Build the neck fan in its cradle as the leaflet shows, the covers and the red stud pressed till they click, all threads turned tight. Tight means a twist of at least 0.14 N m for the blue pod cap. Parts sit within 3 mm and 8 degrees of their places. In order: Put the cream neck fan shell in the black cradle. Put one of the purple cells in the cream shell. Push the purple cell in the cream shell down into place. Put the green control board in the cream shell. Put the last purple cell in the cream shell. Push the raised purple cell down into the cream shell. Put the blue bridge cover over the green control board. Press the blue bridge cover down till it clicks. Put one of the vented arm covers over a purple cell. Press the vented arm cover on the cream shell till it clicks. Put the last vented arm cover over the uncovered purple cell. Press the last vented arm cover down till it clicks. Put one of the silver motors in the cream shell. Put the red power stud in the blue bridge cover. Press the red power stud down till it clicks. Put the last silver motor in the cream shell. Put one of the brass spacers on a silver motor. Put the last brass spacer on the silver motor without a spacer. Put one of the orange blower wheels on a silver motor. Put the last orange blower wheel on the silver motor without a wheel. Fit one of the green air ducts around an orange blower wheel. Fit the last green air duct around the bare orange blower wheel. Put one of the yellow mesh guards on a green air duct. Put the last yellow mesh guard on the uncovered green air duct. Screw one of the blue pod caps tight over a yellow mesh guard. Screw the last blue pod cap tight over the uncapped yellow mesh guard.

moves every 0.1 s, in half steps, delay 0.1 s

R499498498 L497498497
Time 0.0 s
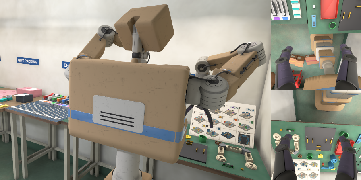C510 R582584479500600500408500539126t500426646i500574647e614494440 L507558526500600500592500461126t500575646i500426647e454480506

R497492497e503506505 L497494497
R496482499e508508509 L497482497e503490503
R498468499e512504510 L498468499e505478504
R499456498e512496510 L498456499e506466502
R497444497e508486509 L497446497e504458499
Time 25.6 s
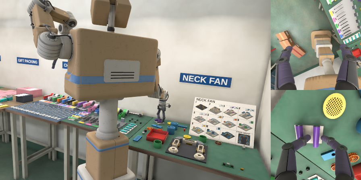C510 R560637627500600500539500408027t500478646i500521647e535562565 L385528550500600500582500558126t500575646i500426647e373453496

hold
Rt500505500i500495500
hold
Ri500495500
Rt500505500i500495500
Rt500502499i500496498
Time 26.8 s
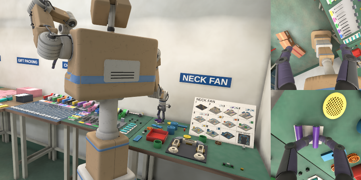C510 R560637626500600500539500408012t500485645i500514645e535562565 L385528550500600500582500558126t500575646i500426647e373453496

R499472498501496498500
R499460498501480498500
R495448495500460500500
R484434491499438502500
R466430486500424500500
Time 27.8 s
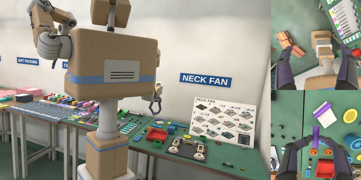C510 R545619621501600501597499475012t500485645i500514645e525567558 L385529549500600500582500558126t500575646i500426647e373453496

hold
R497498497499498502500
hold
R499496498
B499501499
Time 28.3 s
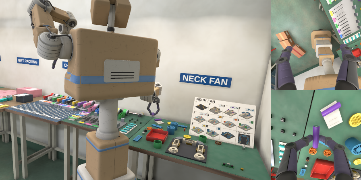C510 R542620621500600500599500486012t500485645i500514645e523567557 L385528550500600500582500558126t500575646i500426647e373453496

B492505491
B479513477
B467521464
B463524459
B466522462
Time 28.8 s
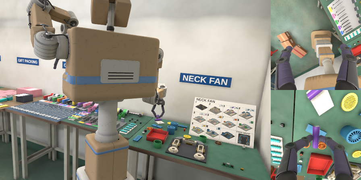C510 R553620602500600500598500478012t500485645i500514645e527568544 L391528544500600500586500551126t500575646i500426647e373452491

B478514475
B491506488
B499500489
B500499478
B499500465
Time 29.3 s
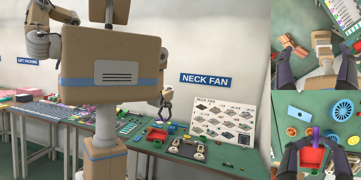C510 R562620586500600500595500470012t500485645i500514645e533567527 L396529541500600500590500544126t500575646i500426647e376453489

B499501454
B498501442
B497500434
B497500428
B497501424
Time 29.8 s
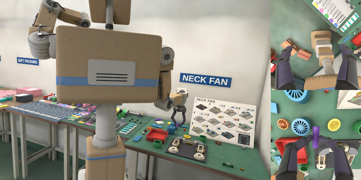C510 R585620563500600501587500452012t500485645i500514645e543567513 L413528552500600500597500525126t500575646i500426647e381453504

B497501423
B497500424
B498500427
B498501436
B498501443
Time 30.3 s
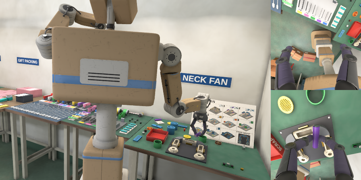C510 R607620525500600501571500429012t500485645i500514645e554567488 L439528561500600500600500498126t500575646i500426647e396453524

B498500454
B498500464
B499500478
hold
hold
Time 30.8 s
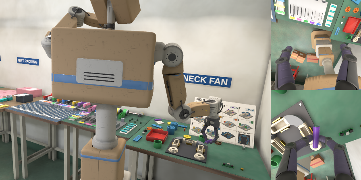C510 R614620505500600501561501420012t500485645i500514645e556567473 L453528563500600500599500484126t500575646i500426647e406453534

hold
Ri500480491
hold
hold
hold
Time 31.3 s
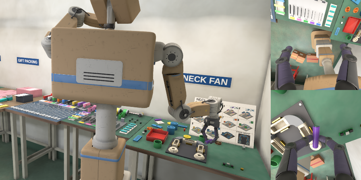C510 R614620505500600500561500421012t500485645i500514645e556567473 L452528563500600500599500485126t500575646i500426647e406453534

hold
R479494509500480500500
R460494516500458500500
R455514518500442500500
R463538514500438500500
R477542506500452500500
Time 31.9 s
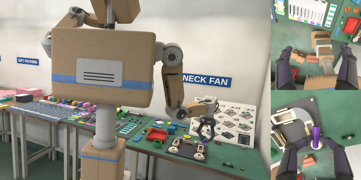C510 R608621508500600500579500439012t500485645i500514645e552568474 L452528564500600500599500485126t500575646i500426647e406453534

R491534502500472500500
R498516499500488500500
hold
hold
hold
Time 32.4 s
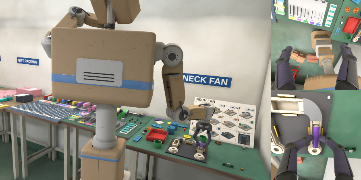C510 R606629509500600500592500460012t500485645i500514645e554569470 L452528563500600500599500485126t500575646i500426647e406453534

hold
R497500497502500499500
R497504497
R497506497
R497508497
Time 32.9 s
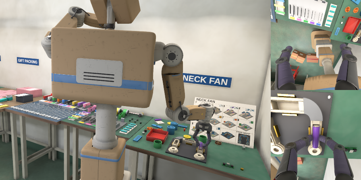C510 R605630509500600501592500460012t500485645i500514645e553569470 L452528563500600500599500485126t500575646i500426647e406453534

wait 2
R498496499
hold
Rt500512495i500485494
Rt500504498i500495498
Rt500499500i500501500
Rt500497500i500503500
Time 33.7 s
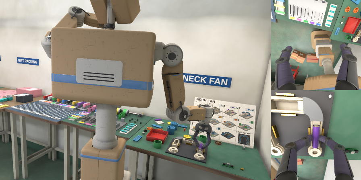C510 R605631509501600501592500460013t500485645i500514646e554569469 L452528563500600500599500485126t500575646i500426647e406453534

Rt500496500i500503500
hold
Rt500497500i500503500
Ri500503501
R498494499t500498501
R498484499
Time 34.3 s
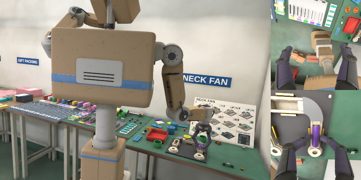C510 R605631509501600501592500460023t500480645i500519646e554569469 L452528563500600500599500485126t500575646i500426647e406453534

R498472499500496500500t500504500i500496500
R496476499500476500500t500505500i500495500
R498488499500452500500t500505500i500495500
R499494498498426499500t500504500i500495500
R499494498498408499500t500505500i500495500
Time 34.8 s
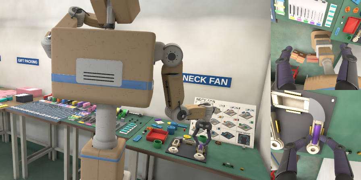C510 R605627509500600501597500477016t500483646i500516647e553569471 L452528564500600500599500485126t500575646i500426647e406453534

R498494499500400500500t500505500i500495500e522490517
R498494499500398500500t500505500i500495500
R499494498500400500500t500505500i500495500
R499494498500404500500t500505500i500495500e509496507
R497494497500416500500t500505500i500495500
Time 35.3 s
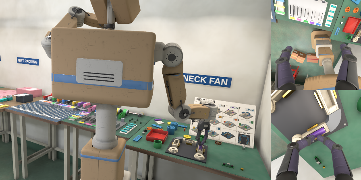C510 R606627509501600501579499562002t500490646i500509647e557567475 L452528564500600500599500485126t500575646i500426647e406453534

R496496499500430500500t500503499i500495498e502500501
R498502499500460500500t500510495i500484492
R497510497500486500500t500505498i500492497
R499512498t500504499i500494498
R499514498t500506498i500490496
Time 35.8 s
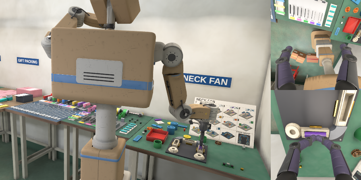C510 R605628510500600501540499592000t500494646i500506646e558567474 L452528564500600500599500485126t500575646i500426647e406453534

R496516499t500514493i500479489
R497518497t500521488i500469481
R497514497
R497510497
R495508496
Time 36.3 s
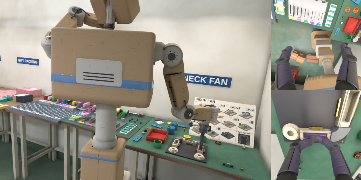C510 R606631510501600501540499592000t500495645i500505646e560567470 L452529563500600500599500485126t500575646i500426647e406453534

R495510496
hold
hold
hold
R497490497t500517491i500474484
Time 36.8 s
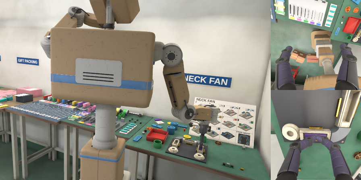C510 R606632510501600501540499592000t500495645i500505646e561567469 L452529563500600500599500485126t500575646i500426647e406453534

R500474492t500504496i500489493
R524466467t500489500i500509499
R543472444498500499500t500484501i500516501e507496504
R556482427e523494484
R560492421
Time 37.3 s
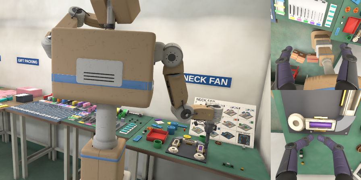C510 R612627502500600501540499592014t500483646i500514646e559567473 L452528564500600500599500485126t500575646i500426647e406453534

R562496422
R562498422500498500500
R561502426
R552508436
R531518457
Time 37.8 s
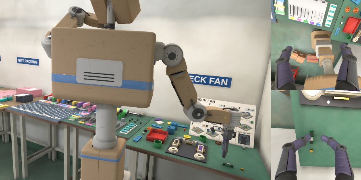C510 R629628481499600501539500592026t500478646i500521647e571563462 L452528563500600500599500485126t500575646i500426647e406453534

R512522479
R502514492
R499504498
hold
hold
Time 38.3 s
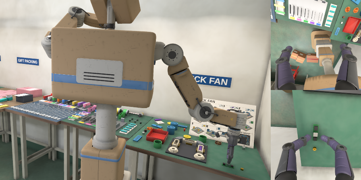C510 R632632477500600500539500592026t500478646i500521647e576560455 L452529564500600500599500485126t500575646i500426647e406453534

R499508496501504498500
R499520496501506498500
R499522496500504500500
R498518499
hold
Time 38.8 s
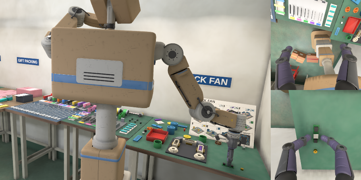C510 R632636477500600500541500591026t500478646i500521647e577560453 L452528563500600500599500485126t500575646i500426647e406453534

R496500499
hold
Rt500506500i500494500
hold
Rt500506500i500494500
hold
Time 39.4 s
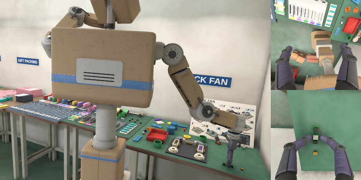C510 R632637477500600500541500591018t500483646i500517647e577560453 L452528563500600500599500485126t500575646i500426647e406453534

Rt500505498i500493497
Rt500501499i500498499
Rt500506498i500492497
Rt500510496i500485494
Rt500514495i500481492
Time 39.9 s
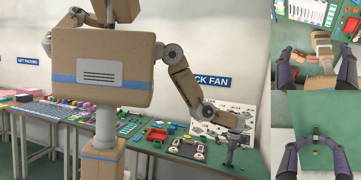C510 R632637477500600500541500591011t500486646i500513646e577560453 L452528563500600500599500485126t500575646i500426647e406453534

hold
Rt500512495
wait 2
R496484499
R496470499
R493456504
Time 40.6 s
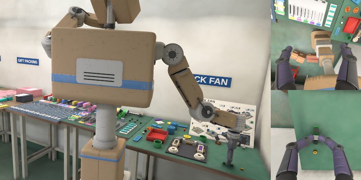C510 R632636477500600500541500591009t500488646i500513646e576560453 L452528563500600500599500485126t500575646i500426647e406453534

R487446515
R470448539
R455454562
R445470578
R441484585
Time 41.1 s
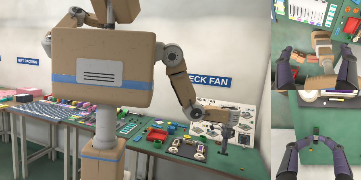C510 R626624487501600501542499591009t500488646i500513646e570563465 L452528564500600500599500485126t500575646i500426647e406453534

R441492585500498500500
R441496585
R441496583
R441496585
R441496585
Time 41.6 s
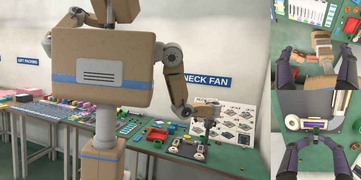C510 R610623510501600500541500591009t500488646i500513646e560565476 L452528563500600500599500485126t500575646i500426647e406453534

R440498587
R444500580
R452506567
R466514546502498501500
R481520524
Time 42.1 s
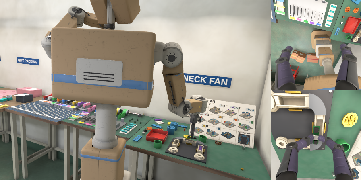C510 R597625532501600500541500591009t500488646i500513646e558564481 L452528564500600500599500485126t500575646i500426647e406453534

R492514506
R498504499
hold
hold
hold
hold
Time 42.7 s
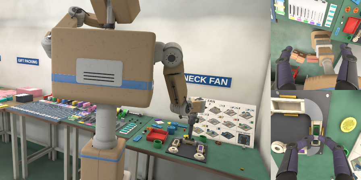C510 R596628534501600500540499592009t500488646i500513646e560563481 L452528564500600500599500485126t500575646i500426647e406453534

R499498498
R498502499
R498510499
R499516498
R499510498
hold
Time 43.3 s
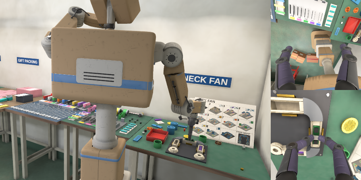C510 R596630534500600500540499592009t500488646i500513646e562563480 L452528564500600500599500485126t500575646i500426647e406453534

hold
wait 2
Rt500506498i500491497
Rt500501500i500499500
Rt500498500i500502500
Rt500496500i500504500
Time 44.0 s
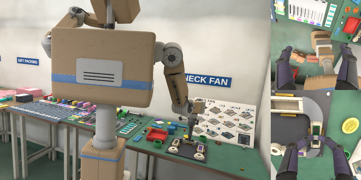C510 R596631534501600501540499592010t500486646i500513646e562563480 L452528563500600500599500485126t500575646i500426647e406453534

Rt500496499i500505500
hold
hold
Rt500499500
R499486496500512500500t500496500i500504500
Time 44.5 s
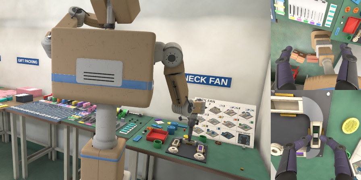C510 R596631534500600501540499592020t500482646i500518646e562563480 L452528564500600500599500485126t500575646i500426647e406453534

R502468494500534500500
R508450486500558500500
R521442471500576500500
R533448457500586500500
R542460447500590500500
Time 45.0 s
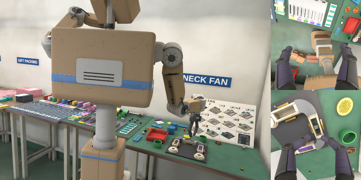C510 R599621530500600501577499564027t500478646i500521646e556565481 L452528564500600500599500485126t500575646i500426647e406453534

R545474442500590500500
R549484439498592499500
R551492438498590499500
R550494439500588500500
R549496439500588500500
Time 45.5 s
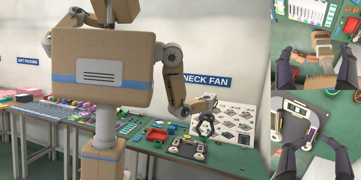C510 R612617514500600501599501486027t500478646i500521646e557566477 L452528563500600500599500485126t500575646i500426647e406453534

R549498439499588498500
R544506446499582498500
R535514456500572500500
R521514471500550500500
R508504488499520498500
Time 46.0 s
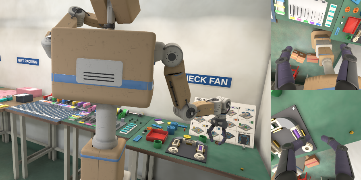C510 R623619502499600501567501426027t500478646i500521646e563566471 L452528563500600500599500485126t500575646i500426647e406453534

R499498498499504498500
R496496499
hold
B500500503
R498496499 B501500513
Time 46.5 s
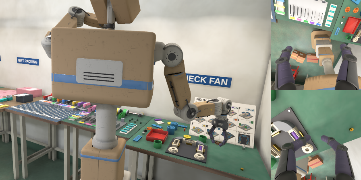C510 R624620500500600500560500420027t500478646i500521646e563566470 L452528564500600500599500485126t500575646i500426647e406453534

B501501528
B502501542
B503501554
B503501564
B503502570
